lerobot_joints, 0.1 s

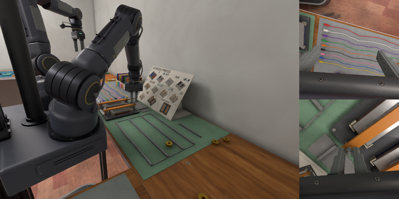R joints -31 61 -2 82 -20 49 -1, 479 60 73, 0 0 -100, -73 69 1, 15. L joints 15 -1 -17 85 -17 85 -32, 321 482 364, 0 0 -100, 0 100 0, 110. Torso joints 562. Base. Camera -60 -624 408, 66 66 -35, 72 -69 4
{"right_j1.pos": -31.4, "right_j2.pos": 61.4, "right_j3.pos": -1.8, "right_j4.pos": 81.9, "right_j5.pos": -20.4, "right_j6.pos": 48.9, "right_j7.pos": -1.0, "right_grip.pos": 14, "left_j1.pos": 15.2, "left_j2.pos": -0.9, "left_j3.pos": -16.5, "left_j4.pos": 84.9, "left_j5.pos": -17.3, "left_j6.pos": 85.3, "left_j7.pos": -31.9, "left_grip.pos": 100, "t1.pos": 562.5, "forward.pos": 0.0, "left.pos": 0.0, "turn_left.pos": 0.0}

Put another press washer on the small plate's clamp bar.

{"right_j1.pos": -31.2, "right_j2.pos": 62.3, "right_j3.pos": -1.9, "right_j4.pos": 81.8, "right_j5.pos": -20.6, "right_j6.pos": 48.0, "right_j7.pos": -0.9, "right_grip.pos": 12, "left_j1.pos": 15.2, "left_j2.pos": -0.9, "left_j3.pos": -16.5, "left_j4.pos": 84.9, "left_j5.pos": -17.3, "left_j6.pos": 85.3, "left_j7.pos": -31.9, "left_grip.pos": 100, "t1.pos": 562.5, "forward.pos": 0.0, "left.pos": 0.0, "turn_left.pos": 0.0}
